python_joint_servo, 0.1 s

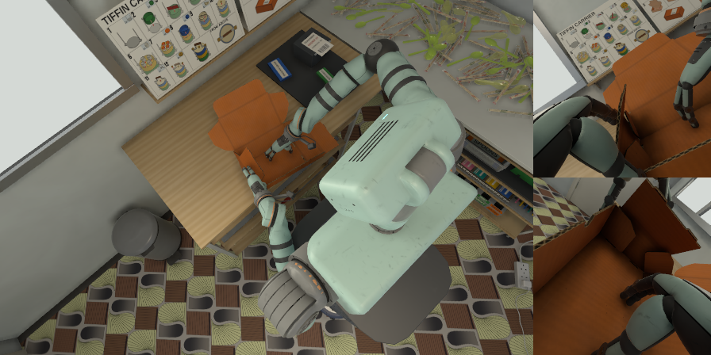R joints 81 49 -107 103 57 -19 34, 438 -72 774, 1 1 -100, 39 92 1, 73, tips 12 -4 105, 18 82 105, 3 81 105. L joints -7 5 -30 127 -5 -58 49, 405 69 838, 44 -26 -86, -89 -3 -45, 81, tips 11 11 103, 16 -88 104, 3 -88 105. Torso joints 242. Base. Camera 67 208 1764, 32 -17 -93, -66 -75 -9
right.servo_j([1.414, 0.854, -1.860, 1.793, 0.997, -0.334, 0.585])
right.gripper.move(0.073)
right.move_thumb(0.012, -0.004, 0.105)
right.move_index(0.018, 0.082, 0.105)
right.move_middle(0.003, 0.081, 0.105)
left.servo_j([-0.115, 0.080, -0.522, 2.221, -0.090, -1.016, 0.862])
left.gripper.move(0.081)
left.move_thumb(0.011, 0.011, 0.103)
left.move_index(0.016, -0.088, 0.104)
left.move_middle(0.003, -0.088, 0.105)
torso.move(0.242)
base.move(0.000, 0.000, 0.000)

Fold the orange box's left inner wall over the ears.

right.servo_j([1.416, 0.834, -1.880, 1.770, 1.012, -0.322, 0.574])
right.move_thumb(0.014, -0.001, 0.105)
right.move_middle(0.004, 0.088, 0.106)
left.servo_j([-0.017, 0.090, -0.590, 2.188, -0.084, -1.226, 0.896])
left.gripper.move(0.072)
left.move_thumb(0.013, 0.006, 0.105)
left.move_index(0.018, -0.088, 0.105)
left.move_middle(0.004, -0.088, 0.106)
